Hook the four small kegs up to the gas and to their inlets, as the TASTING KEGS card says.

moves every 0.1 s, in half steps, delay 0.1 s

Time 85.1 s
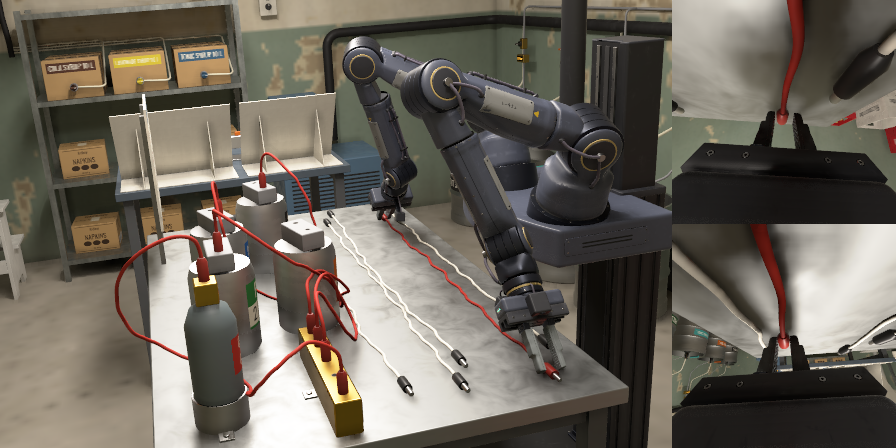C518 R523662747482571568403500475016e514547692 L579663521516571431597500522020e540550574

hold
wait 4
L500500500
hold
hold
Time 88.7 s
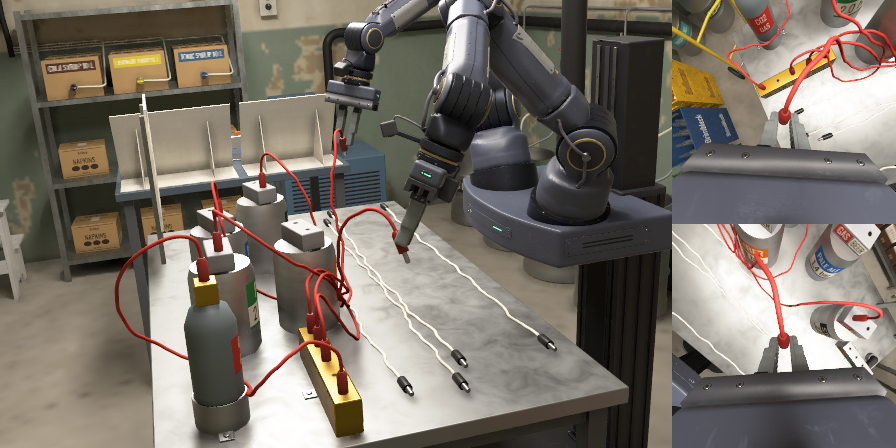C518 R498587647474595483409482538015e573500699 L516600515455589491523521595015e560518592

R472472386471512507500 L415480471518478529500
R473472389473512508500 L417480472518480526500
R470474389473512508500e482510442 L419480473518478529500
R472480390473512508500e481512439 L426492477516480525500
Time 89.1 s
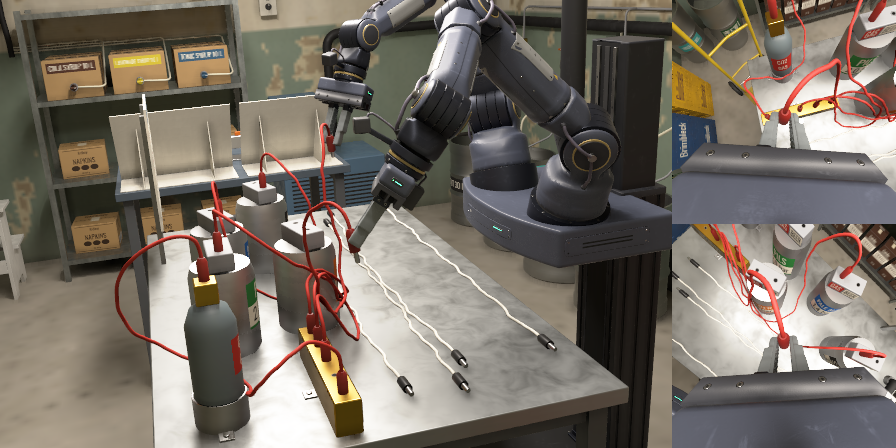C518 R491582623467589468414486550015e568501689 L498596508440580495505510599015e557522583

R472486390471512507500e479516440 L442510481513484521500
R470492389471512507500 L461538487509488517500
R470500387471512507500 L483568493506492510500
R473514398474512506500 L500594500
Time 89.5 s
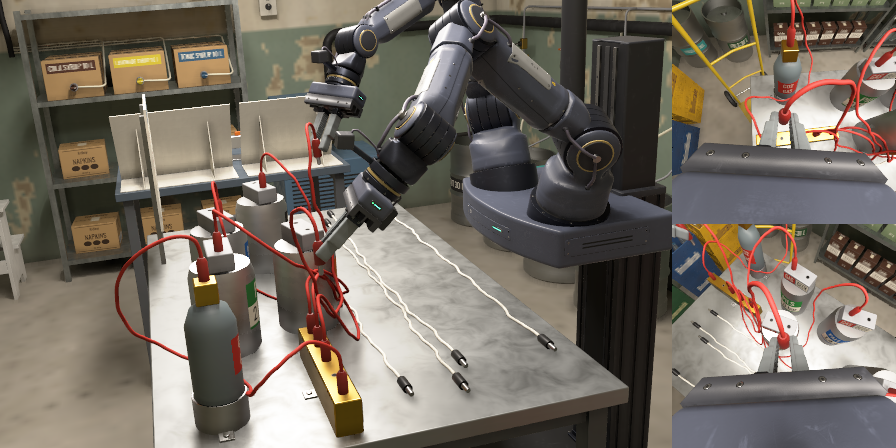C518 R484579599460580454420493559015e564504676 L486600505430571495493501600015e553528577

R477530414478510506500 L511606504e472546477
R483550440484508505500 L517610507e469552478
R492570466489506503500 L517606507500500500500e473554475
R497576489 L513590505e479550477
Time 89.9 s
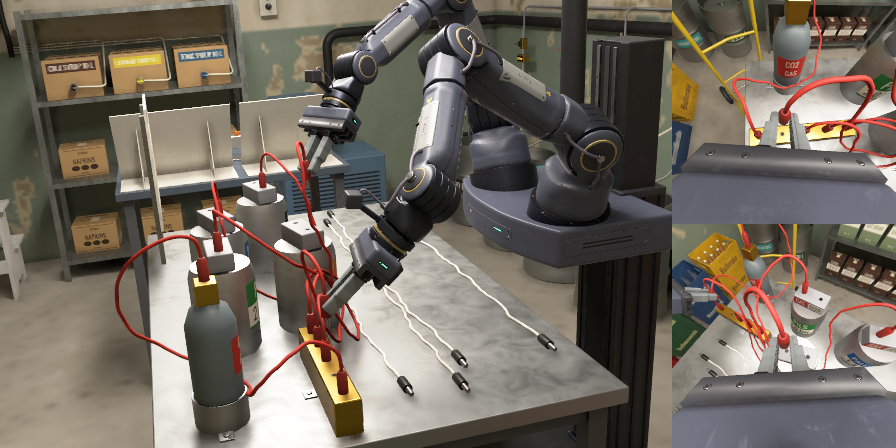C518 R480587582454572447424500565015e559510663 L488623505429570495492500600015e548536572

R500574500 L510578506e481546480
R501554503 L504554505e485536485
R503536504 L503534504e490526490
R503518504 L503516504
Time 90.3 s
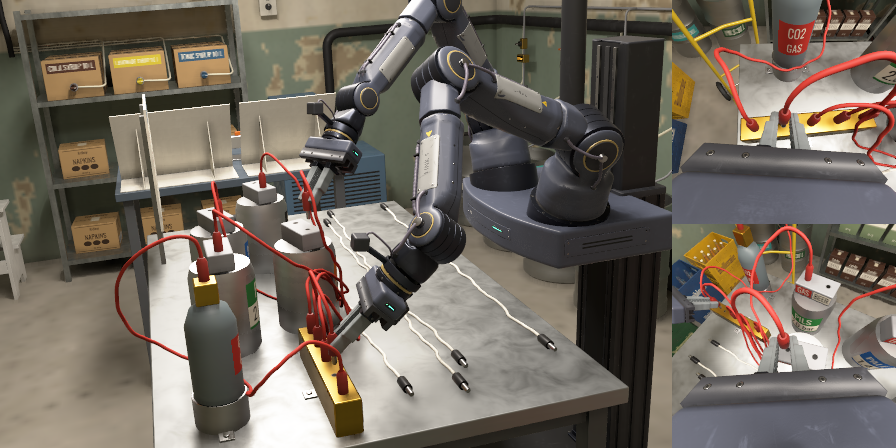C518 R479601581453571447425500566015e553515659 L489638505429570495492500600015e544545568

hold
hold
hold
hold
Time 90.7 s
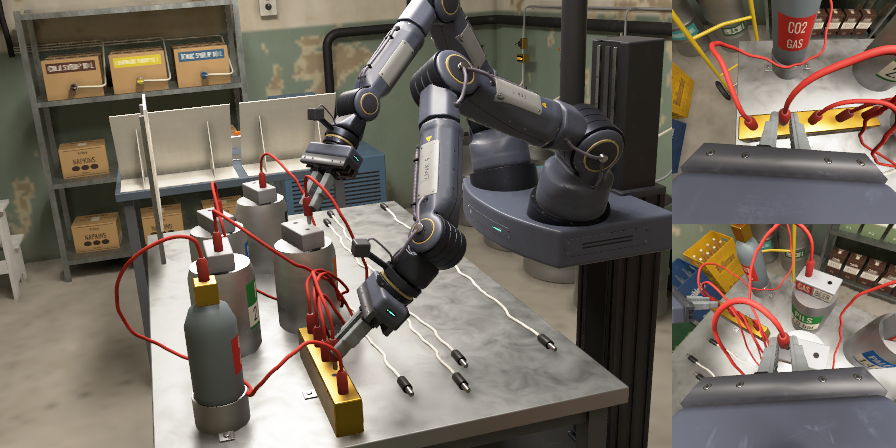C518 R480603581454571447425500566015e552515658 L490639505429570495492500600015e544547567

R501498503
R500496504 L501496503
R499496506
hold
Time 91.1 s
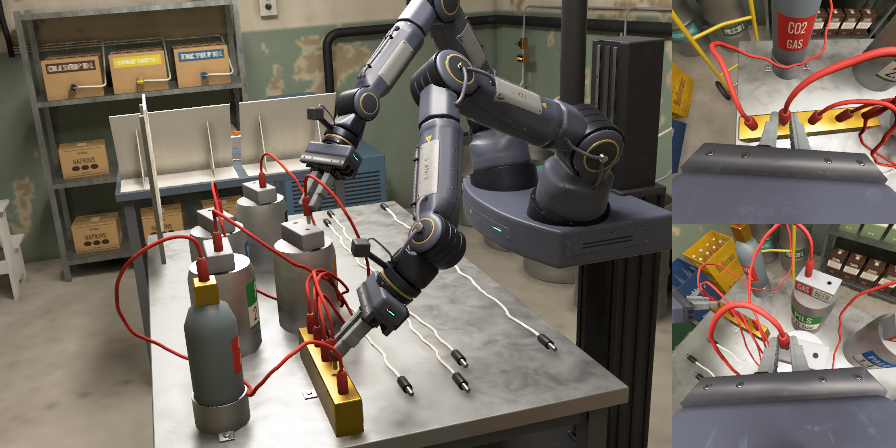C518 R479603582454571447425500566015e552515659 L490639505429571495492500600015e544547567

L501496503
hold
R502500501
R501502503 L500500504
R499504502497500501500 L500504504
R499506502 L500506504
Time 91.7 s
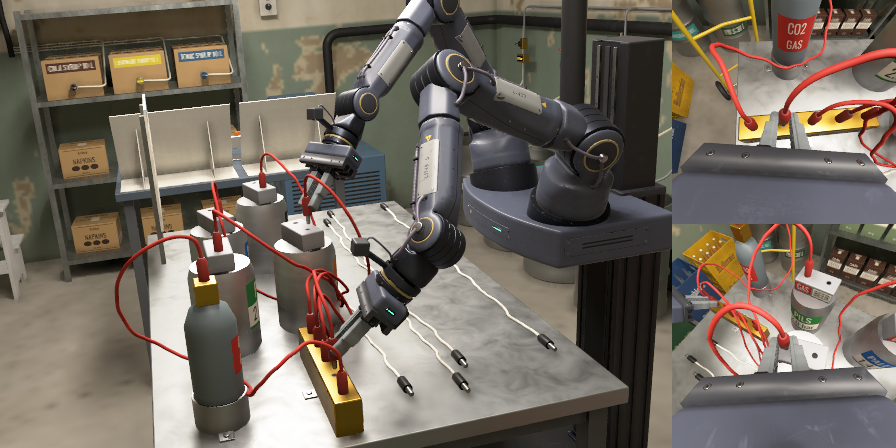C518 R479603582453571447424500566015e551516659 L489639506429570495492500600015e544547567

R501508503 L501506503
R503508502 L501508503
R503508504 L501508503
R501508503 L501506503
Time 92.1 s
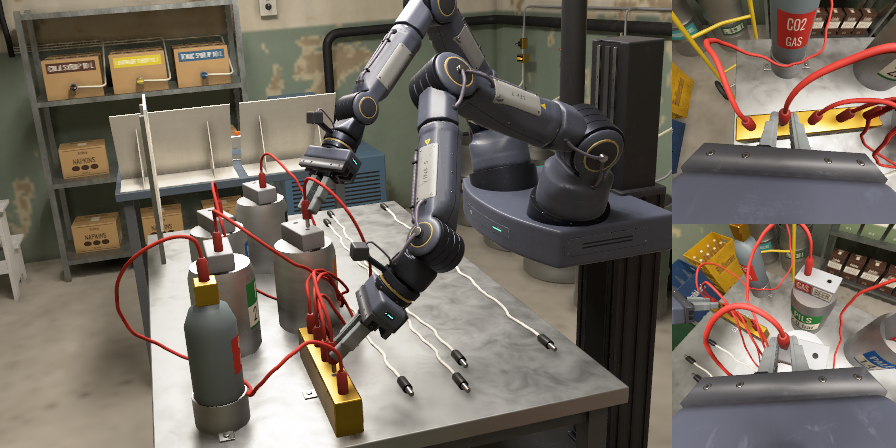C518 R479605582453570446424500566015e550516659 L489641506429571495492500600015e543548567

R501508503 L501506503
R502508501 L503508502
R503510502 L503508502
R503510502 L501508503
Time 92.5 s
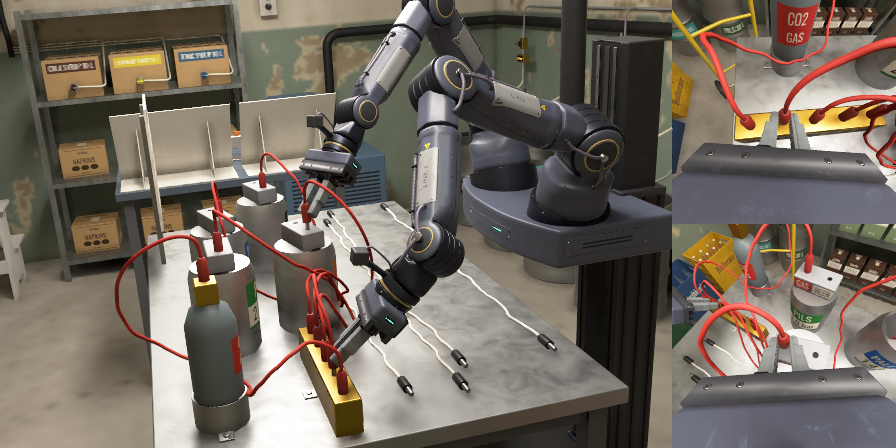C518 R478606582453570446425500566015e549517659 L489643506429570494492500600015e543549567

R504508500 L501508503
R504508500
hold
hold
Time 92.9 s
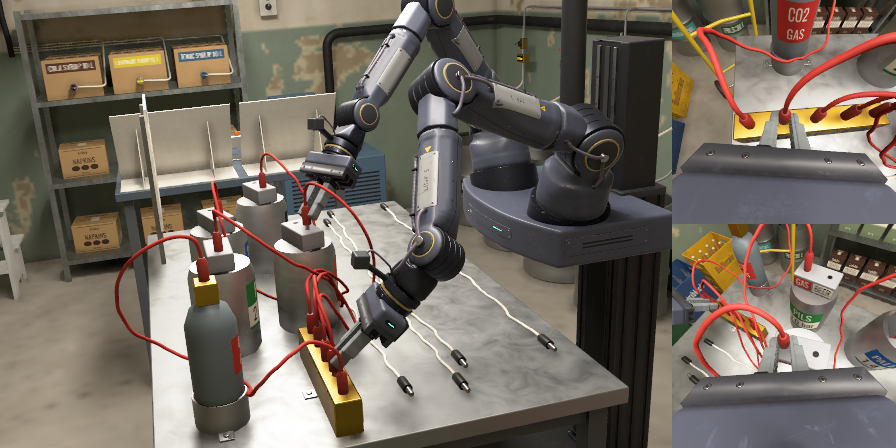C518 R479608582453570446425500566015e549518658 L489644506429570494492500600015e543550566

hold
R504508500501498498500 L503506504
R503514502 L503512504
R503520502 L503518504
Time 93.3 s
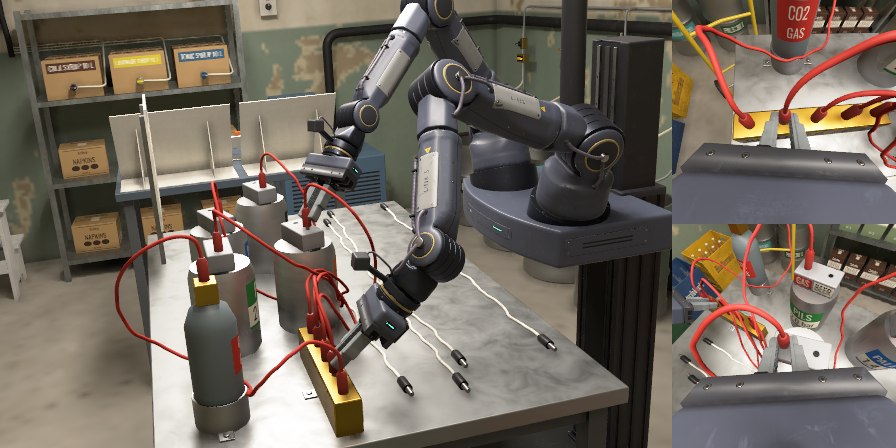C518 R479609582453570446424500565015e548518658 L489645506429570494492500600015e543550566

R503524502502500497500 L503522504
R503528502 L503528504502500497500
R503528502 L501526503
R503516502 L503514504
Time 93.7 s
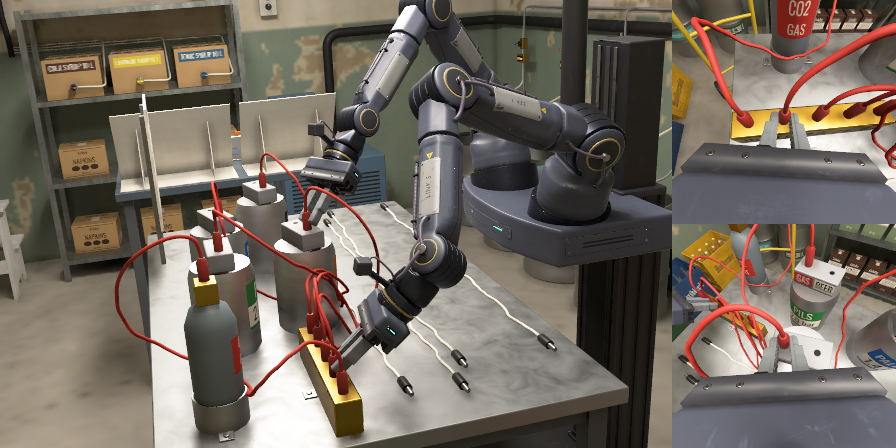C518 R479610582453569446424500565015e547519658 L489646506428569494492500600015e542552565

R503506502502500497500 L503504504
R503500502 L503498504502500497500
R503496502 L503496504
L503494504
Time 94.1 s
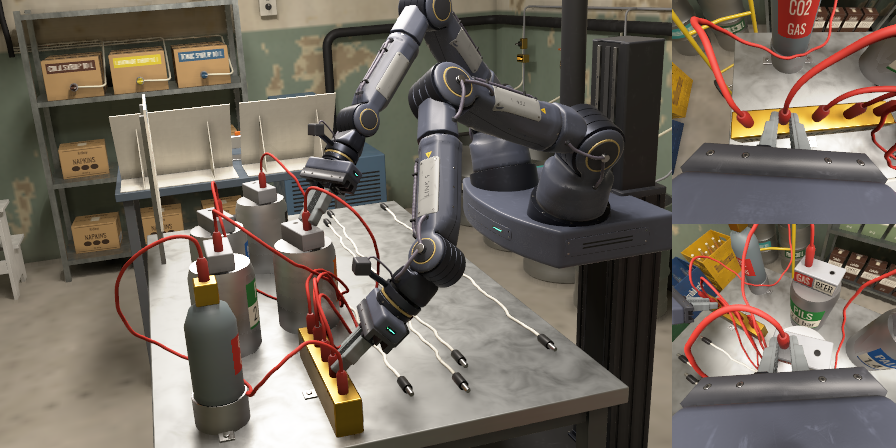C518 R479610582453570446424500565015e547519658 L489646506429570494492500600015e542551565

L503494504500502500500
Le495504504
hold
L503494504500500500500
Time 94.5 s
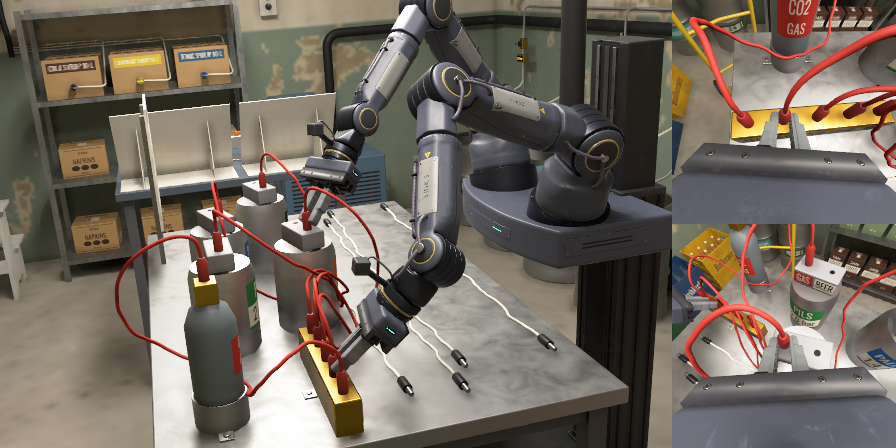C518 R478610582453570446424500566015e548518658 L489646506429570495493500600015e542551565

hold
R503496502498500499514 L503494504500500500514
R503496502498500499505 L503496504500500500505
R503498502500500500510 L503496504500500500510
R501500503500500500500
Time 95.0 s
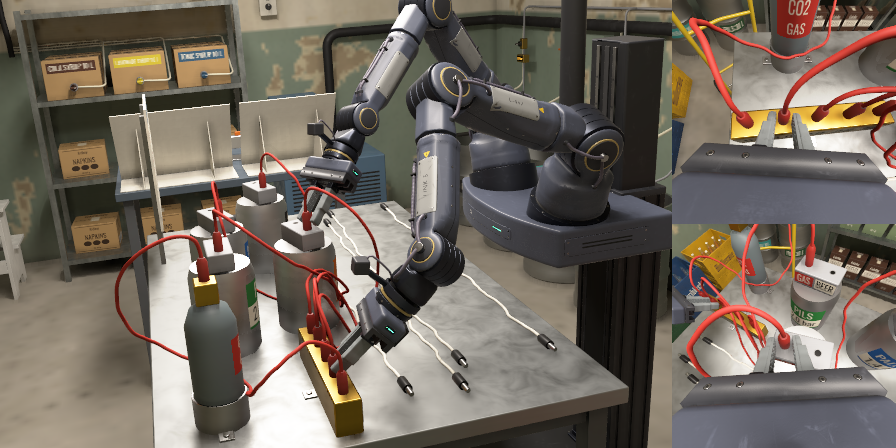C518 R479610582453570446424500566029e548518658 L489646506429570495492500600028e542552566

hold
hold
hold
hold
R504498505 L503498502
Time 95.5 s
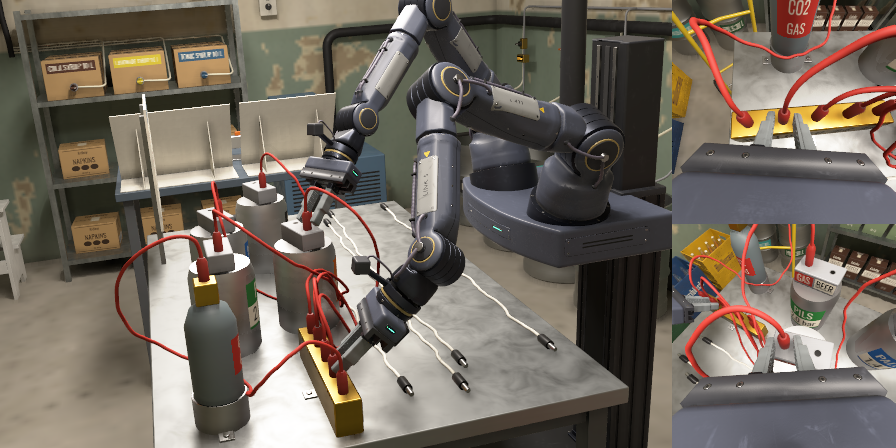C518 R479610582453570446424500566025e547518658 L489646506429570495492500600025e542552566

R509494509 L510494503
R515490518 L519490504
R531480527503498499500 L532482504497502498500
R549474535508496498500 L543478506494506494500
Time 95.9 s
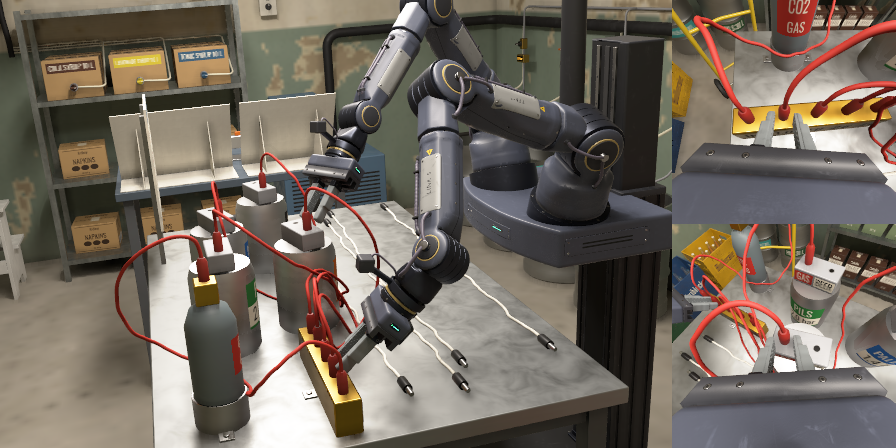C518 R481609584454570446424500565025e548517659 L492645506429571495492500600025e542550566

R569462536515492497500 L544474507492510489500
R581458539521490496500 L543472506488512484500
R579458542524490495500 L538472505486516481500
R572466552527488492500 L535470503483518477500
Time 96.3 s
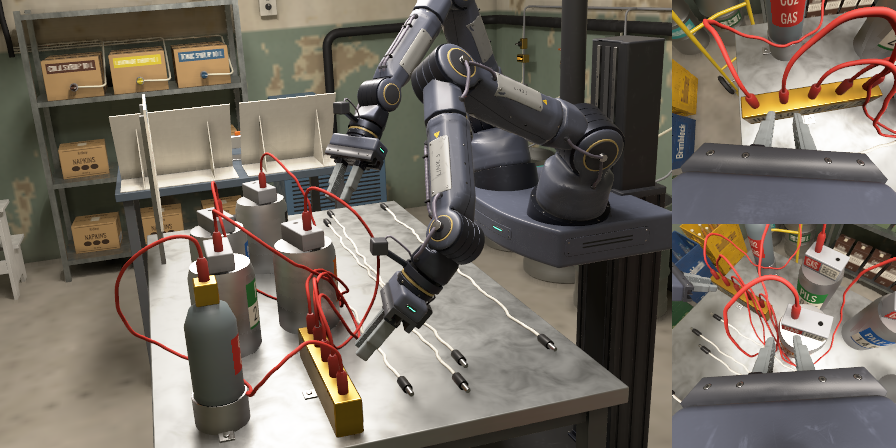C518 R495601591459577452420495560025e561509663 L501640507435576494500508600025e544544568

R543482566529488493500 L533472502484518475500e497488535
R516498582529486493500 L532470504483518477500
R492512601529486493500 L532472504483520477500
R477520611529488493500 L531472506483518477500
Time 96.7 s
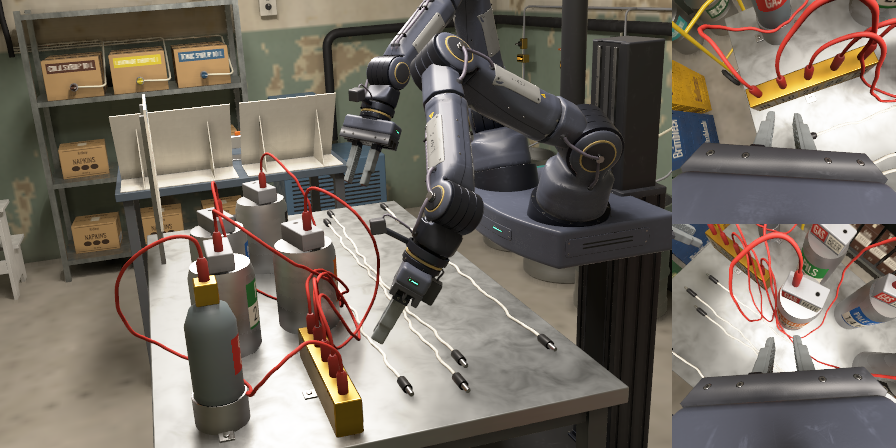C518 R503599605466587465415488551025e570504670 L507634507448585493516518597025e545540575

R470524614529488493500e477500524 L531480510483518477500
R470524614529488493500 L527488517483518477500
R470524614529488493500 L525498525483520477500
R470524614529488493500 L520504534483520477500
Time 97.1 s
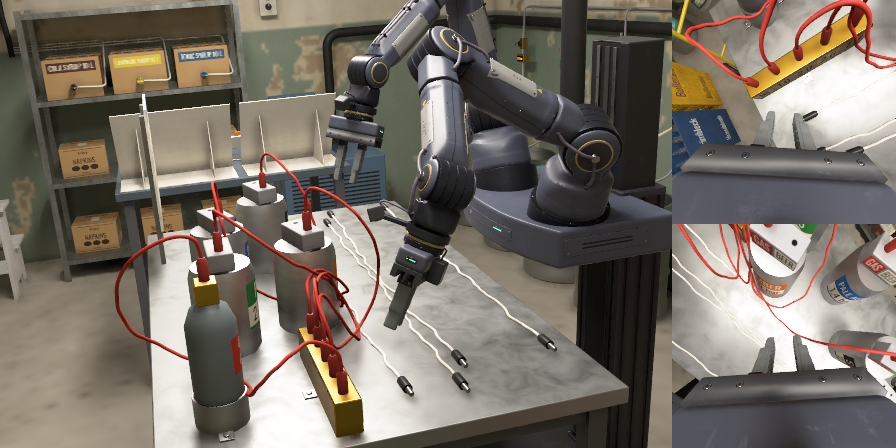C518 R497604629473594481410483540025e566503677 L513631509462592488533526591025e544538583

R470524614529488493500 L520508539481518476500
R469524616529488493500 L520510539481518476500
R469526613529486493500 L520510539483518477500
R470530607526488494500e466514495 L518510538485518478500
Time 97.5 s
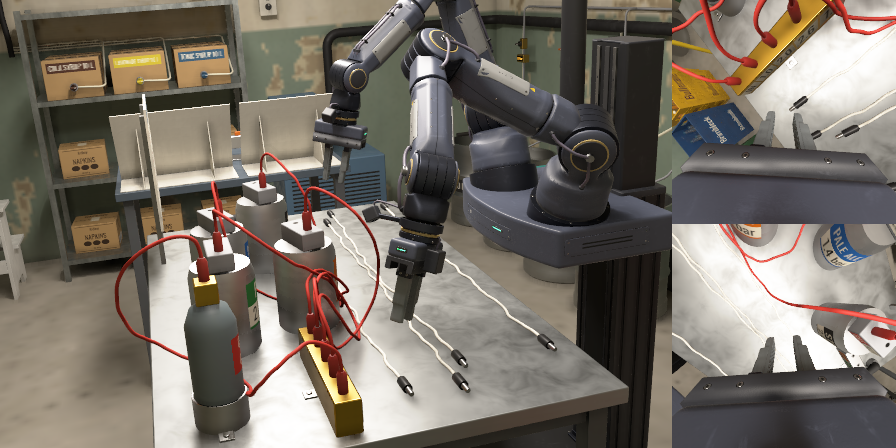C518 R490609652480598498406481528025e560504680 L517633517475595480549530582025e542539595

R472536608528488495500 L519510536483518477500
R473540606529488493500 L519510536483518477500
R472542608529486493500 L518510538483518477500
R471540605528486495500 L519508536483518477500
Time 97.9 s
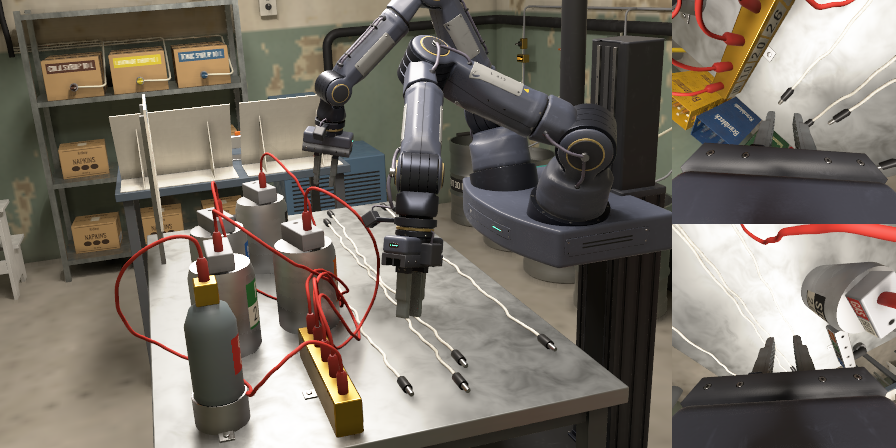C518 R484617675484597517403482515025e553508680 L521635524488595471565530570025e541543608

R471540605528488495500 L519508536483518477500
R471540605528488495500 L519508536483518477500
R470538602528488495500 L517512528483518477500
R472538603528488495500e448546482 L514516519483518477500
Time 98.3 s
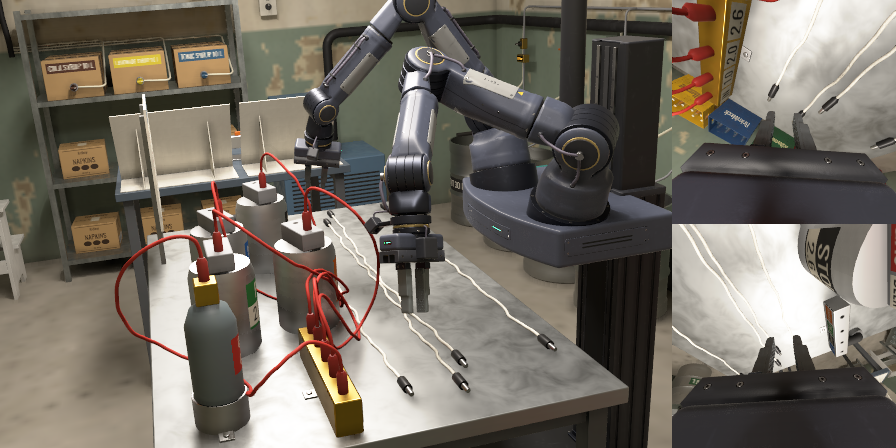C518 R478626697486593534401485502025e542514678 L524637532499592460578526557025e542549623

R470538607528488495500e445552483 L513524510484518475500
R470538602526488494500e445556488 L510528499483518477500
R473542593526488494500 L508534491483520477500
R478546580526488494500 L507534488483518477500
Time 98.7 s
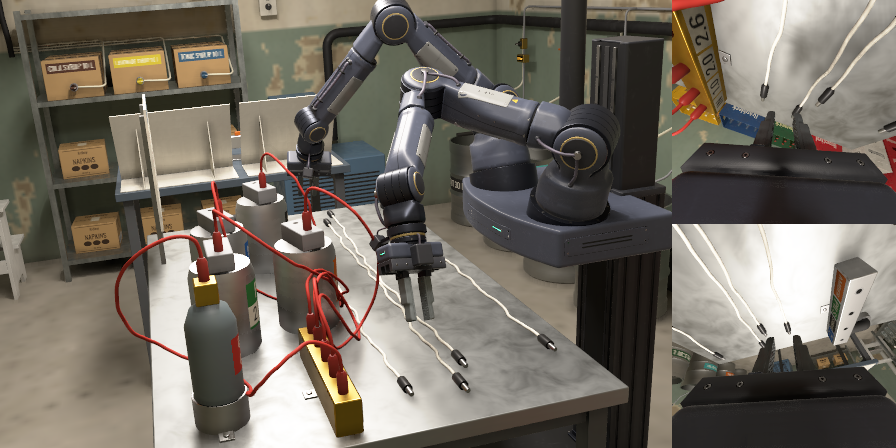C518 R471634719487585550401491490025e531524676 L526643533508585448588518543025e542560632

R484554562525488496500 L509536484483518477500
R488562546523488497500 L507536483483518477500
R493560528520490497500 L506532485486518481500
R498556520517492498500 L507528488487516481500
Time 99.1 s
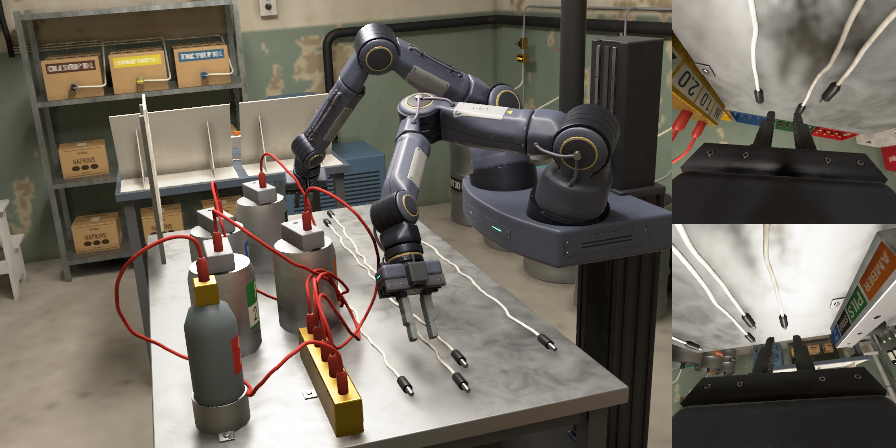C518 R468647732485576563402497481025e521539671 L527650530514576437595507529025e541574636

R499538511512494500500 L505518491491510488500
R501524507507496499500 L503512495493506492500
hold
R502502501
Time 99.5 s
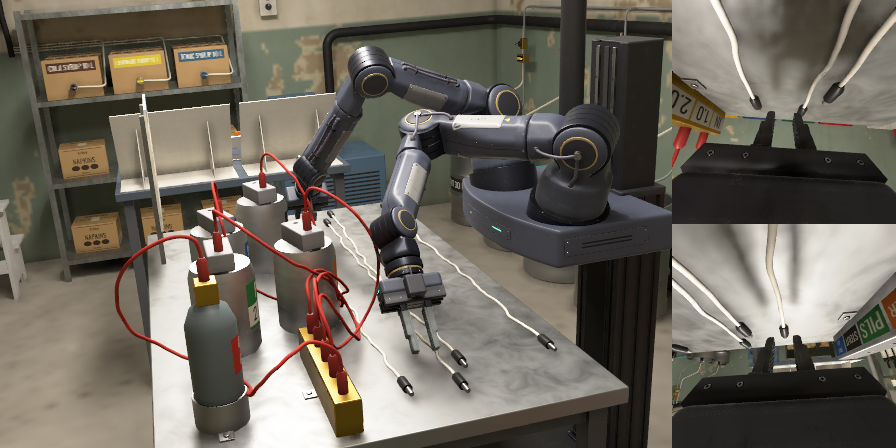C518 R467655734484571568403500477025e517552665 L528654529516571431597500522025e542584638

hold
L503500499
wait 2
R504498497 L502500497
hold
R502498497 L504500497
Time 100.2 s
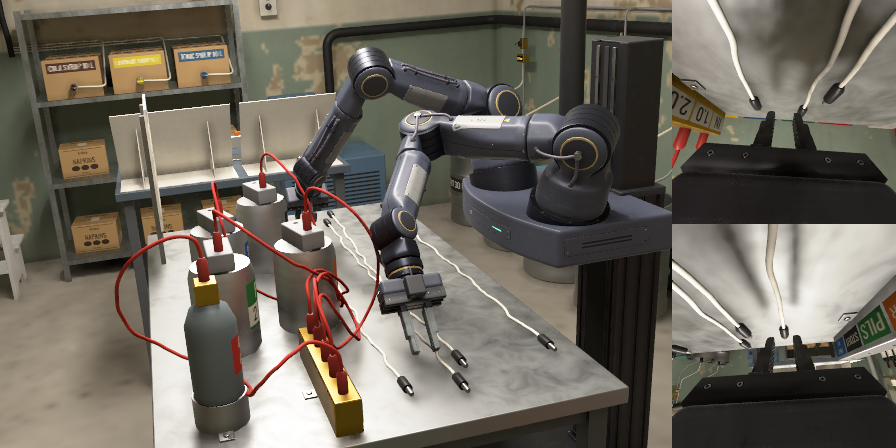C518 R467655734484571568403500477025e517552665 L528654528516571431597500522025e542584638

L503500499
hold
hold
R500502509 L487500495
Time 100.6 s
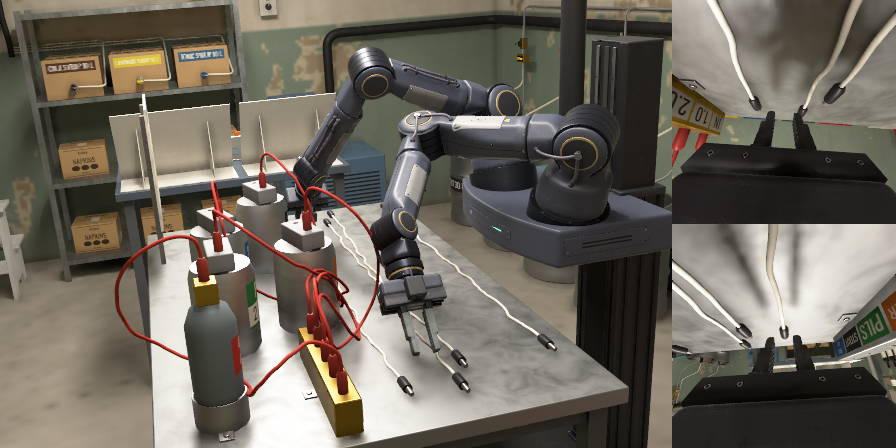C518 R467655734484571568403500477025e517552665 L528655528516571431597500522025e542584637

R498506520503502499500 L471502491500498500500
R495512525 L456506484500494500500
R495516525 L449508481498494499500
R496518523 L458512477e483520461
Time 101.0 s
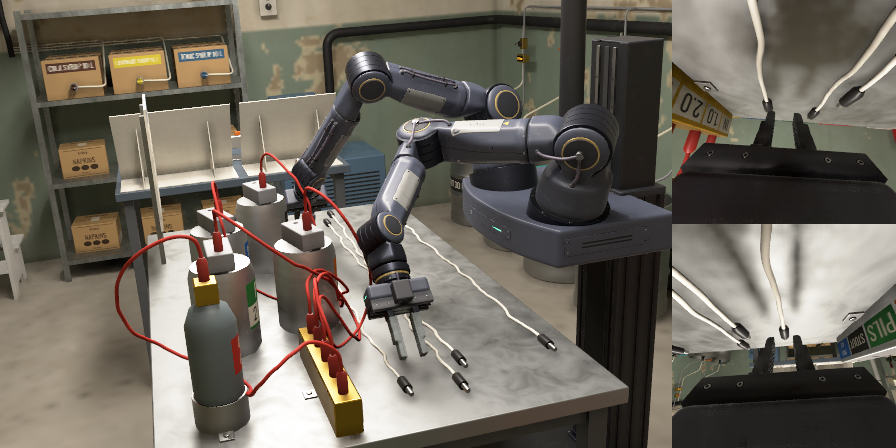C518 R466657738485571569402501478025e515554667 L521655526518571432597500525025e540587635

R496516523 L480516475500498500500e484502463
R497516521 L498520471e486502467
R498514520 L507522472e488510468
R499510513 L507520476
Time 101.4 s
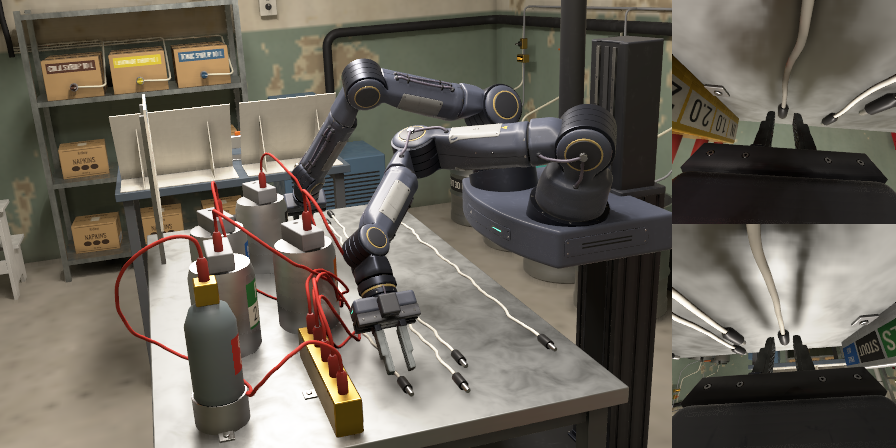C518 R465661742485571569402501478025e513558670 L517659520519571432596500527025e537590627

R500506509 L508516482
R501504503 L504510489
R501502503 L504506493
hold
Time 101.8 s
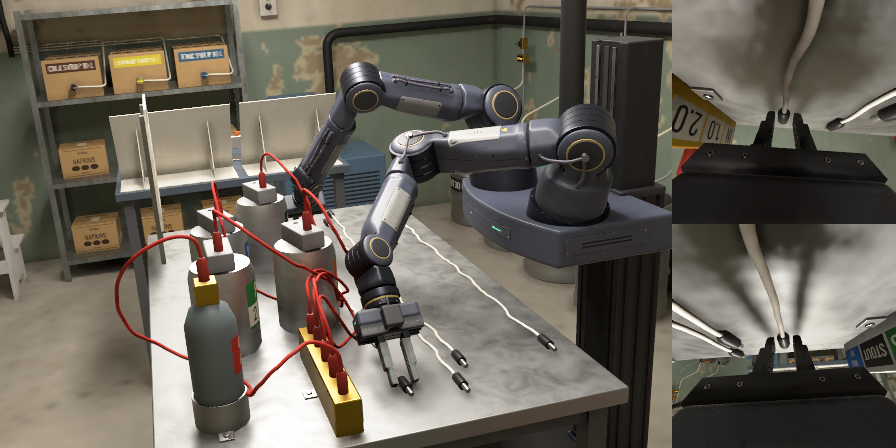C518 R465663744485571569402501478025e512560671 L517662517519571432596500526025e536591624

hold
R503498499500500500475 L502500501500500500475
hold
hold
hold
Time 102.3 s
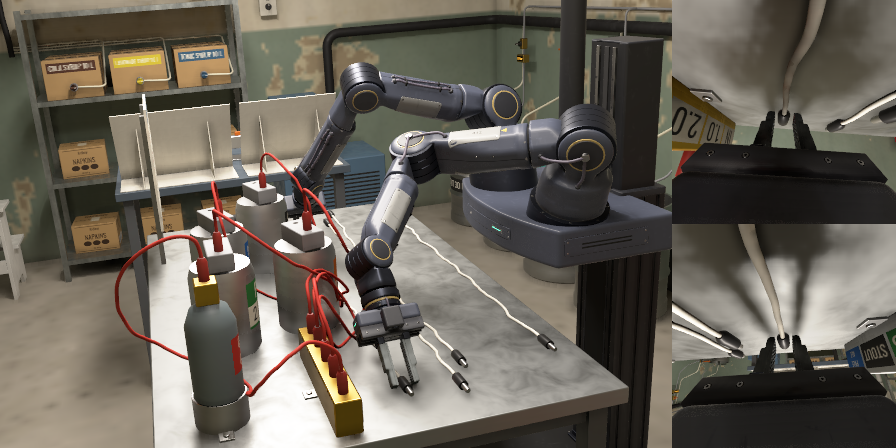C518 R465663744485571569402501478017e512560672 L517663517519571432596500526025e536592623

L503498499
hold
hold
hold
R509488496 L506488506
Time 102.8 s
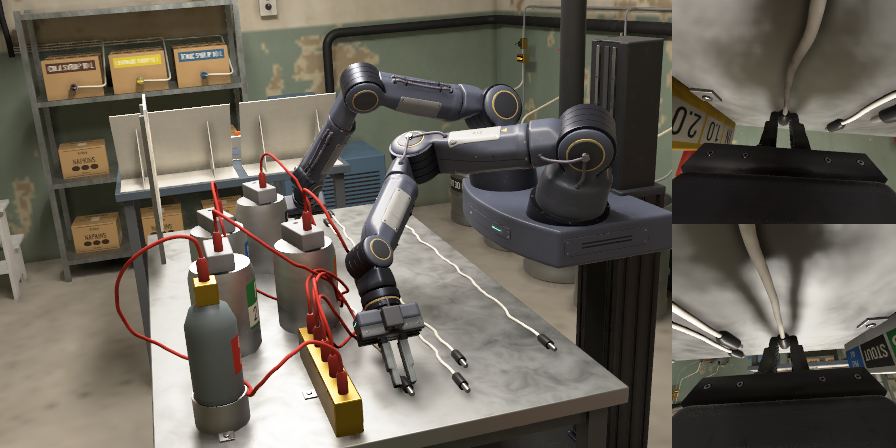C518 R465663744485571569402501478015e512560672 L518663517519571432596500526015e536592623

R516476493499500502500 L511476513501498503500
R526460490494504503500 L518460521503496506500
R535448487488508505500 L527446526506492510500
R540442486482512508500 L532436532507486516500
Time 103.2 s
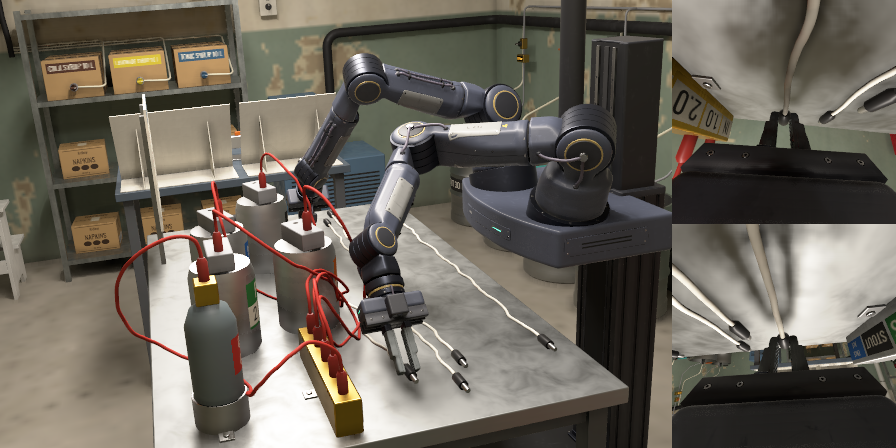C518 R469657743485572567402498480015e514555670 L520657520518572433596502528015e536587626

R545444486477516512500 L537436532510482519500
R544444488472520514500 L537436532512480523500
R543446489472522514500 L535440531513480526500
R538446489470522513500 L528436532513478526500
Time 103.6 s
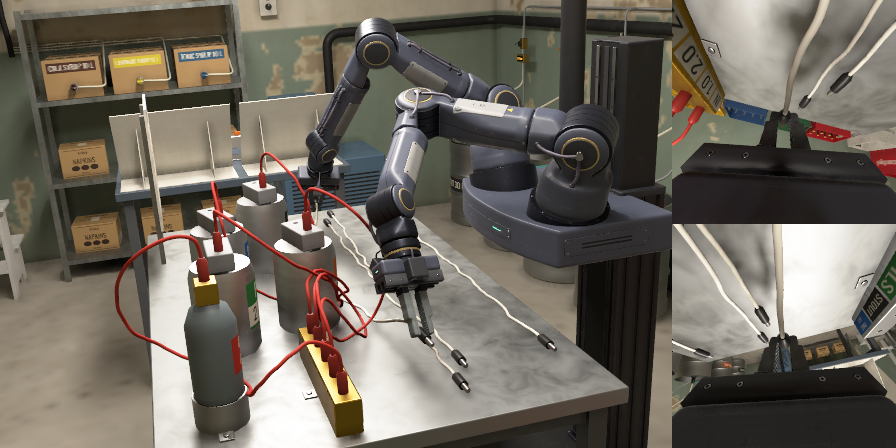C518 R477645740485582556401487493015e521536677 L527644527515579441590514540015e539570631

R535444487470520513500 L520432530513478526500
R521440487470520513500 L506430526514478524500
R509436484472522514500 L496428523515478527500
R496434482472522514500 L487426523515478527500
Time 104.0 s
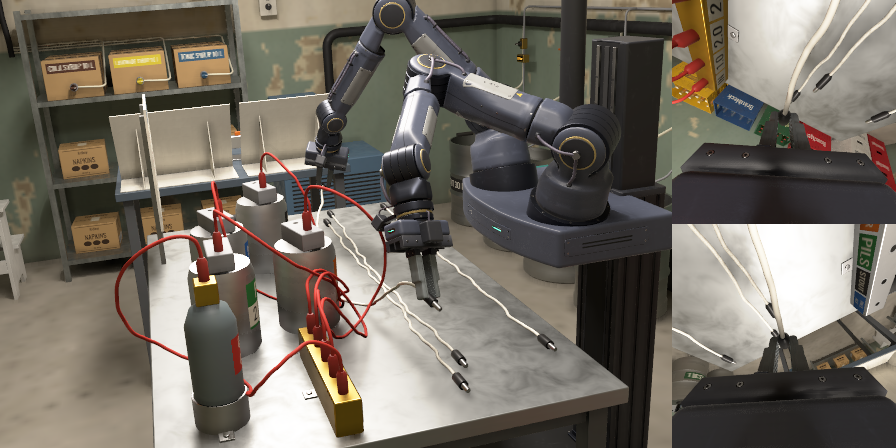C518 R482634737484590540403478511015e534520692 L530630533508587451579525556015e545554633

R490434481469520515500 L484424521513478526500
R487434481469520515500 L481424521514480524500
R486432481471522516500 L481424521513480526500
R484432480472520514500 L480426523513478526500
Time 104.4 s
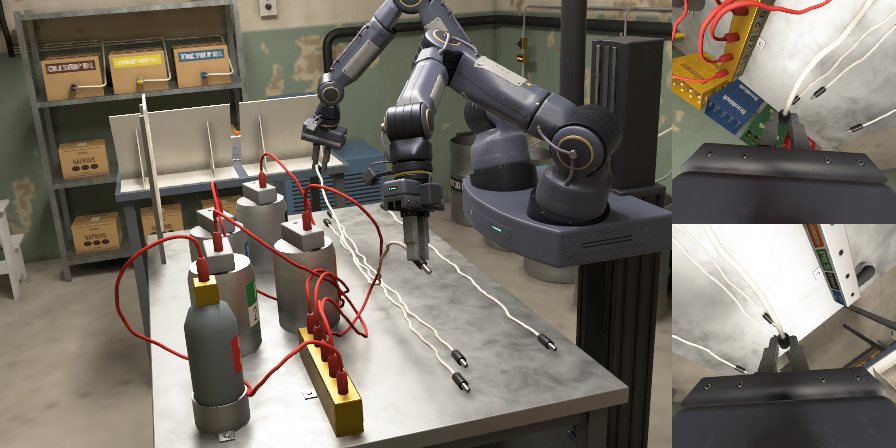C518 R480620734479595523409472532015e547511705 L526614538498592460564532570015e551542633

R480436478472520514500e535486524 L477432524513478526500
R470446476470520513500 L469438531513480526500
R461456471472520514500 L462448536513480526500
R450464470471520516500 L452458544515480527500
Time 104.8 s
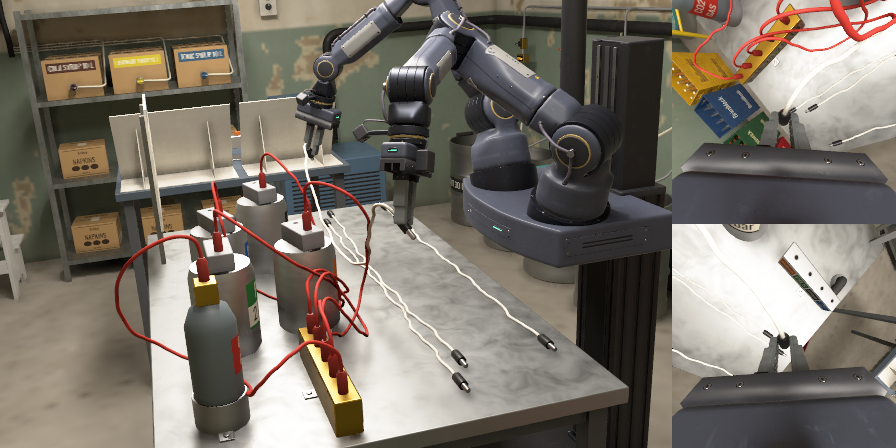C518 R474608729471596506418472550015e555508711 L520600544486594468546535581015e557535634

R442472468471520516500 L445466549515480527500
R439476466469520515500 L442468550513480526500
R437478465469522515500 L441468552513478526500
R436476467471522516500 L443470553515478527500
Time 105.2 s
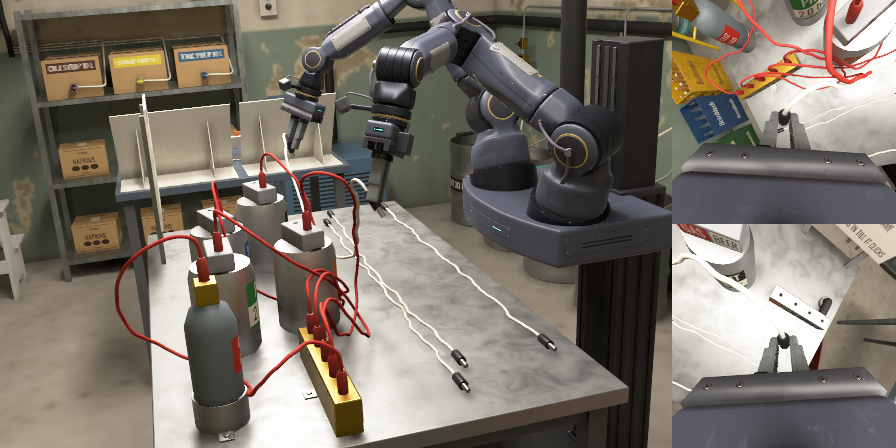C518 R462602722461592491430477567015e552509713 L508593554473593474527533590015e561533638

R434476466471520516500 L440468554515480527500
R437476465471520516500 L442468550513480526500
R438476467471520516500 L442468550512480527500
R438476467471520516500 L442468550514478528500
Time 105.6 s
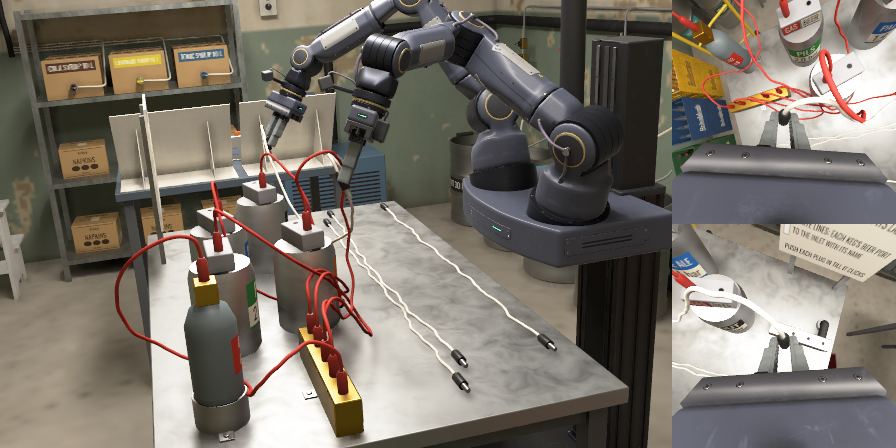C518 R448598716449584479443486581015e547513714 L496586566460589478506527596015e564534643

R440480468473520515500 L444468551515480527500
R451496473477518512500 L446472552513480526500
R464518478481514510500 L446480555513478526500
R482552487486508508500 L450488561514478528500
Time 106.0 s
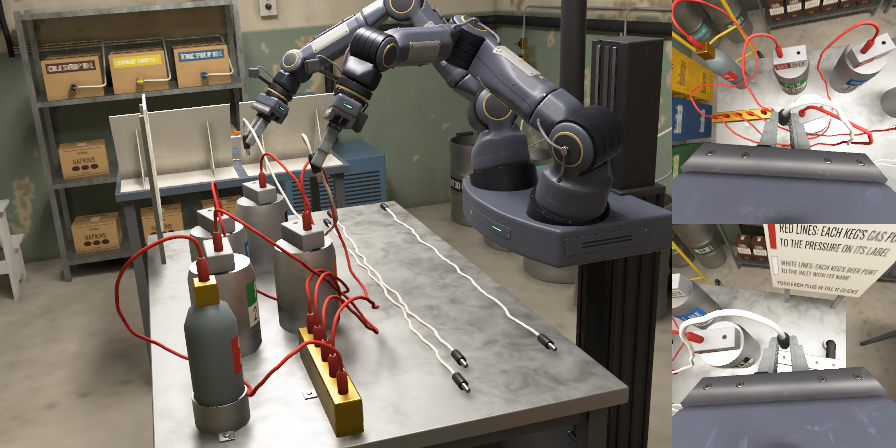C518 R436596710439574472456497590015e542517716 L483581577447582479487517598015e566537647

R497582494493504505500 L455500564514478528500
R509602500e467542530 L463520557513480526500
R515606502 L473540544510484519500
R518606501500500500500 L484562528507490513500
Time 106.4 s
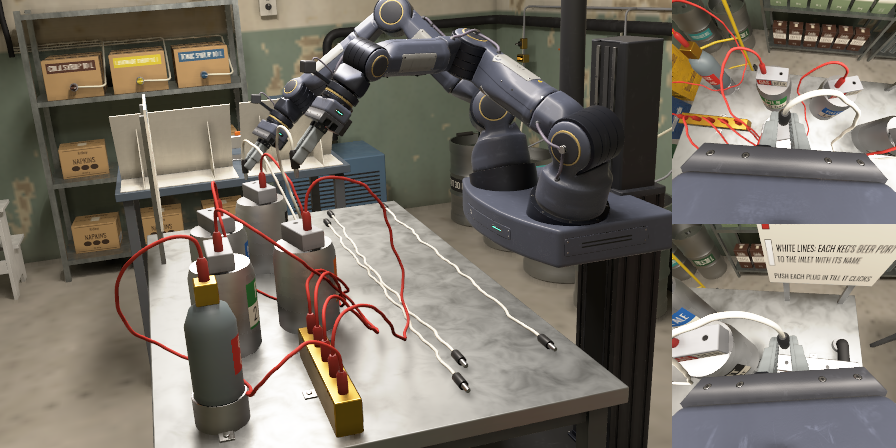C518 R435614709436571471458500591015e536524721 L474583590436573477470504595015e569544655

R515602502 L493576517505496507500e495544520
R511582501 L500574504
R509564500 L503564499
R507540499 L504544497
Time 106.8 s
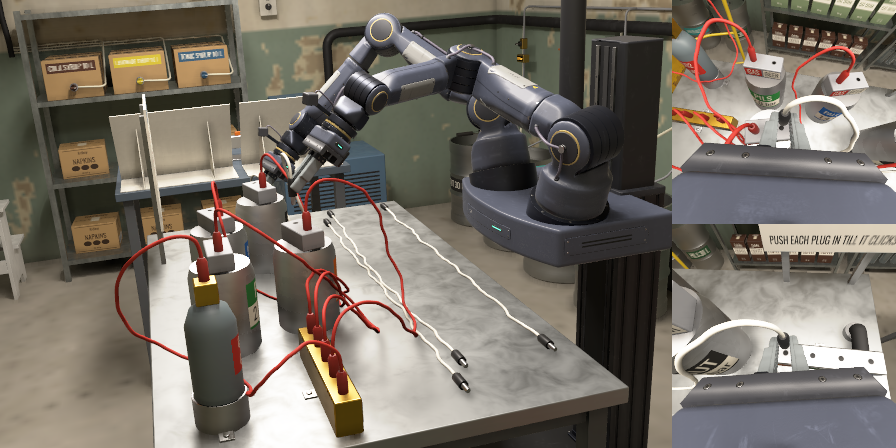C518 R437634710436571471459500591015e531536731 L472598593434571477467500594015e569553660

R505524498 L504526497
R502508497 L503510499
L503502499
hold
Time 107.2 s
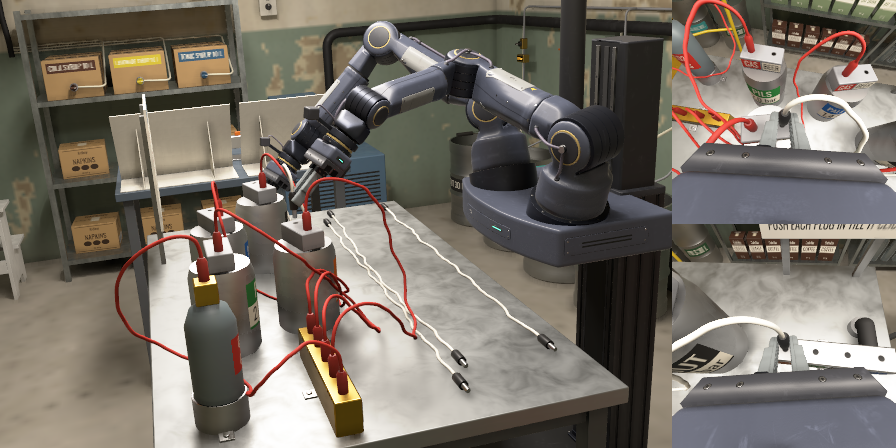C518 R437639710436571471459500591015e529541735 L472603593434571477467500594015e568555660

hold
hold
hold
L503496499
hold
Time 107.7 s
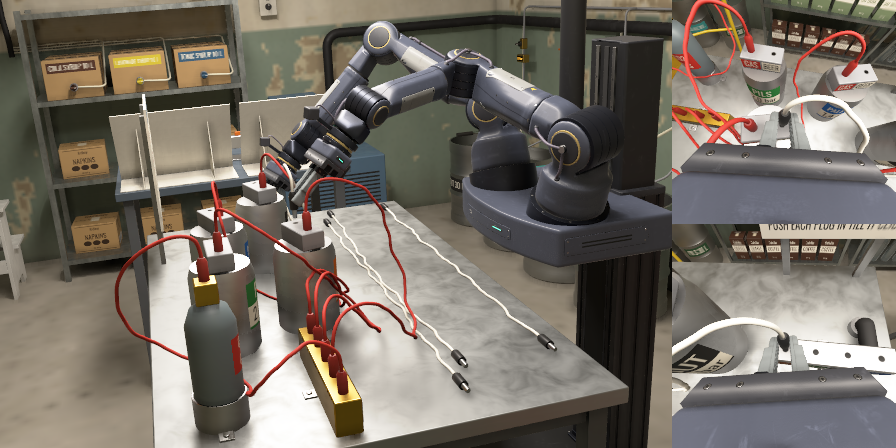C518 R437639710436571471459500591015e529541735 L472603593434571477467500595015e568555660

hold
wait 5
R504500500 L504502497499498502500
R504504500 L504504497
R504508500 L504508497
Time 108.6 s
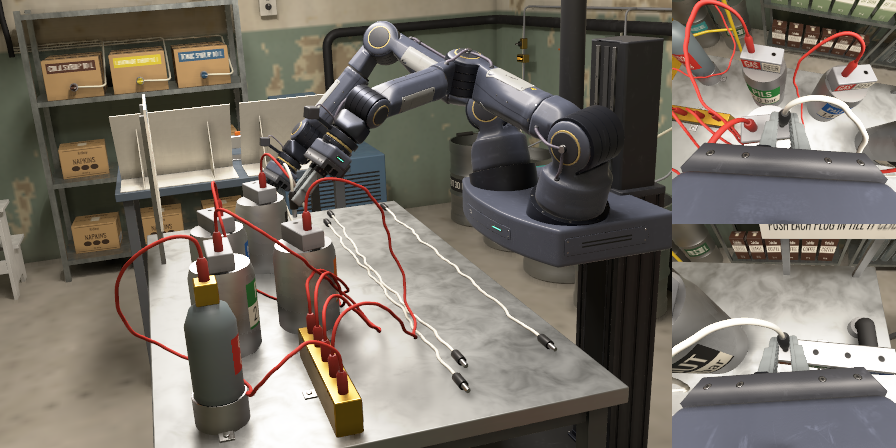C518 R437639710436571471459500591015e529541735 L472603593434571477467500594015e568555661

R504508497 L504508497
R504510497 L504510497
R503510499500502500500 L503510499
R502508501 L503512499
